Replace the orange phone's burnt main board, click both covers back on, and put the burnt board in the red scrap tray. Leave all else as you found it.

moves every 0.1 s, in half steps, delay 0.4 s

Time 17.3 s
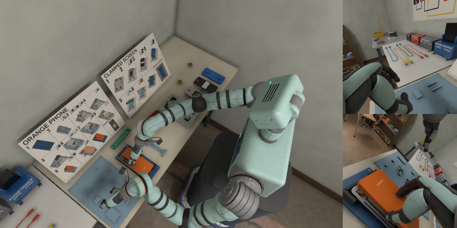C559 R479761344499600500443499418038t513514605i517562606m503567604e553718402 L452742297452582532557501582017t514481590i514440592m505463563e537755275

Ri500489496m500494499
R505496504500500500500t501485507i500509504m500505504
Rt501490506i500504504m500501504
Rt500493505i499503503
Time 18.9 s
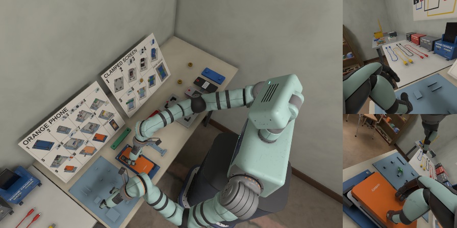C559 R477760342503600504443505418043t513509604i518565606m503565605e550714398 L451743296452582532557500582017t514481590i514440592m505463563e537755275

hold
hold
hold
hold
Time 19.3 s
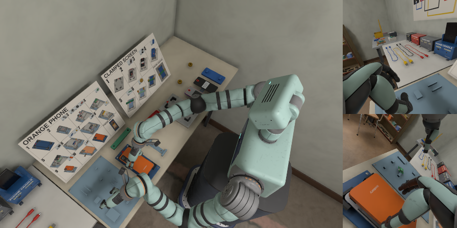C559 R477759341504600505443506418079t513493604i518584606m503586606e550712397 L452743296452582532557500582017t514481590i514440592m505463563e537755275

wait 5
R505504504500498500500
R506512506502496499500
R507514503e498496494
R504514499e498494497
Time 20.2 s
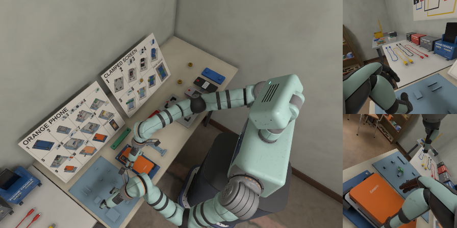C559 R477759341504600505443506418080t513492604i518586605m503587606e550712397 L452743296452582532557500582017t514481590i514440592m505463563e537755275

R503512501e498496497
R504508502e498498497
hold
hold
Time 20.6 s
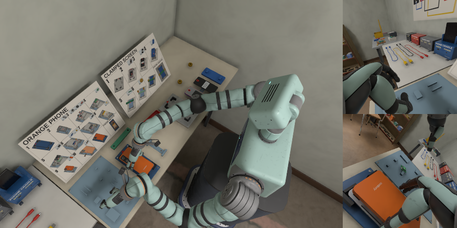C559 R478763342504600506444507417080t513492604i518586605m503587606e550712396 L452743296452582532557500582017t514481590i514440592m505463563e537755274

hold
Rt500507500i500494500m500496499
R503498501
Rt500506500i500495500m500495500
Rt499500500i499500500m500494500
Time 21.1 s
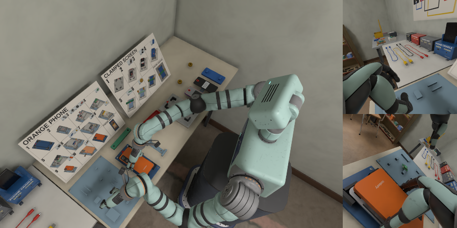C559 R478764342504600506444507417080t513492604i518586605m503587606e550712397 L452743296452582532557500582017t514481590i514440592m505463563e537755275

Rt500499500m500494500
Rt500504500i500497500m501500500
Rt500513501i500493501m500499500
Rt500521501i500488501m500497500
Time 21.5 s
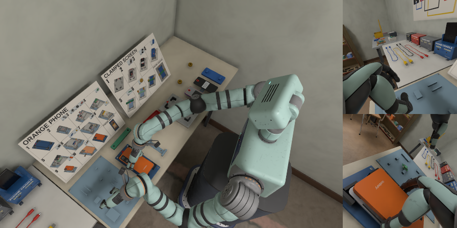C559 R478765342504600506444507417072t513497604i518582605m503582605e550712396 L452743296452582532557500582017t514481590i514440592m505463563e537755275

Rt501523500i500485501m500493500
hold
R503494501i500484501m500492500
R504490502t501521500
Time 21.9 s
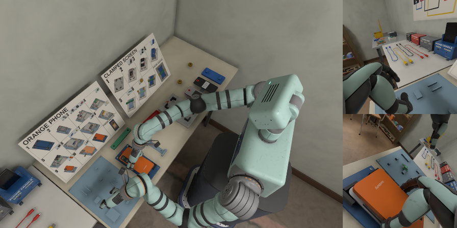C559 R478765342504600506444507417069t513499604i518581605m503582605e550712396 L452743296452582532557500582017t514481590i514440592m505463563e537755275

R504486502i499484501e495486503
R504482502e493482504
R503484501e495488503
Re497494499
hold
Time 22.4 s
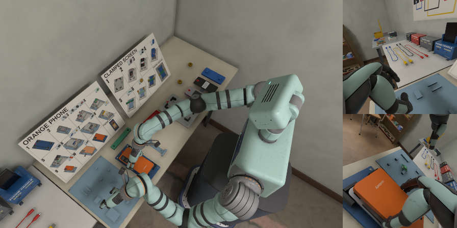C559 R478763342504600506444507417069t513500604i518581605m503582605e549711397 L452743296452582532557500582017t514481590i514440592m505463563e537755275

hold
R506496501
hold
hold
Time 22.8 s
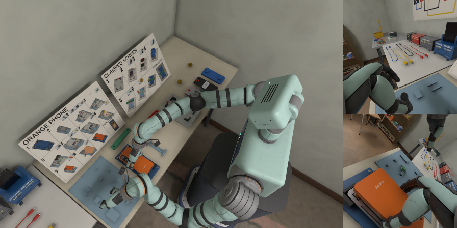C559 R477762342504600506444507417069t513500604i517581605m503582605e549709398 L451743296452582532557500582017t514481590i514440592m505463563e537755275

R504486502
R503472501
R503454501
R505438504
R515428522497500509500
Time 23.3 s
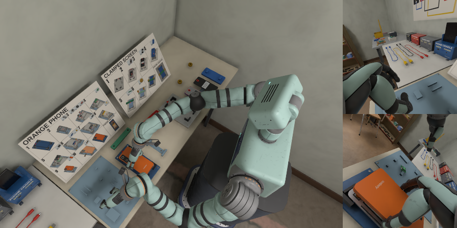C559 R478761342504600506444507417069t513500604i517581605m503582605e549709399 L452743296452582532557500582017t514481590i514440592m505463563e537755275

R526426543494500516500
R539442565492500520500
R548464581492500520500 L503496505
R552478588493500519500 L509498513
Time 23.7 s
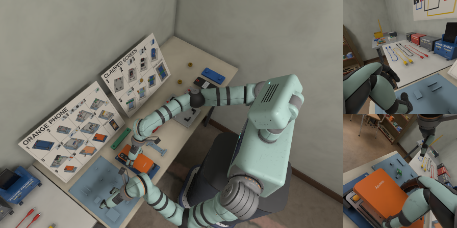C559 R478751342503600506444506417069t513500604i517581605m503582605e548704406 L451743296452582532557500582017t514481590i514440592m505463563e537755275

R552484588492500517500 L514502524
R552488588492500517500 L520506540
R550490589493500519500t502521500 L526510557e510506532
R552492591492500520500 L532512572e512508540
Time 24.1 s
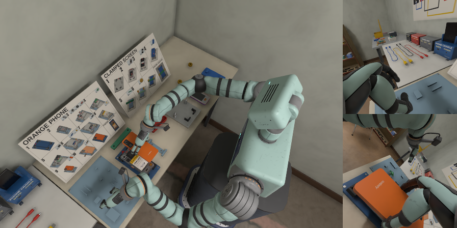C559 R486740357487599500444493417069t513500604i517581605m503582605e557706430 L452743297452582532557500582017t514481590i514440592m505463563e537755275

R552494591492500520500 L537514579e509506535
R550496589493500519500 L538514581502500499500e506502530
R550496585493500519500 L535516580e509502538
R545498578495500521500 L535516580e513504544
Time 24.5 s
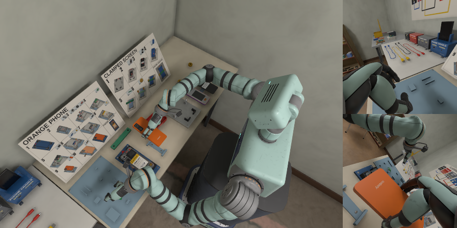C559 R496737376472596495446480418069t513500604i517581605m503581605e576711449 L456745307452582532556500583017t514481590i514440592m505463563e540757282

R539500568493500519500 L537516579e515504548
R530500552494500516500 L538516581e516502549
R521500534496500512500 L535514577e517498546
R510498515 L531514568500502500500e514496542
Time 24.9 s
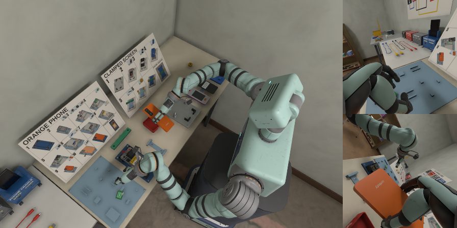C559 R507737395457590490450467420069t514499604i517581605m503581605e598714461 L464749325452582532556500583017t514481590i514440592m505463563e543758291

L526512557e511496534
L518508541
L512504525
L507500510
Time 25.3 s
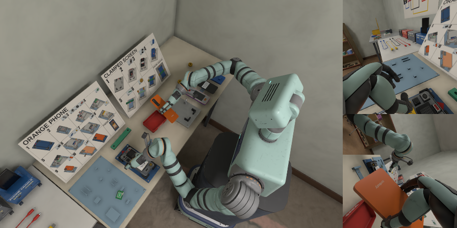C559 R513737406448584487454459421069t514499604i517581605m503581605e609715463 L472753343452582532556500583017t514481590i514440592m505463563e547758301

hold
Rt500522500
hold
hold
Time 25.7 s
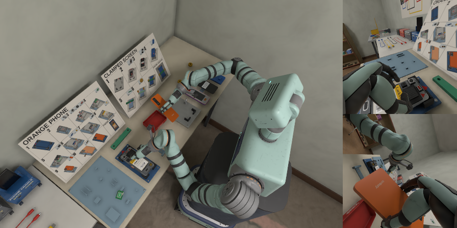C559 R512737406448584487454459421069t514499604i517581605m503581605e609715463 L476755352453582532557500582017t514481590i514440592m505463563e548758305

hold
R499498496 L502496496
R498498494
L502496496
R502496496
hold
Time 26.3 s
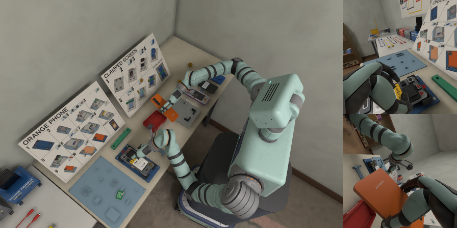C559 R512737406448584487454459421069t513499604i517581605m503581605e609715463 L476755352453582533557500582017t514481590i514440592m505463563e548758305

hold
L490504500501500497500
L478512503
L472524505498500497500
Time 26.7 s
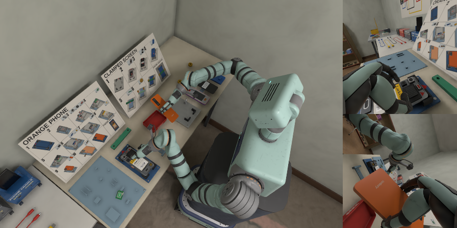C559 R512737405448584487454459421069t513499604i517581605m503581605e609715463 L476755351453582533557500582017t514481590i514440592m505463563e549758305

Rt499521500 L472534505498500497500
L478536503498502497500
L488532501498502497500e485496488
L497520499e489498491
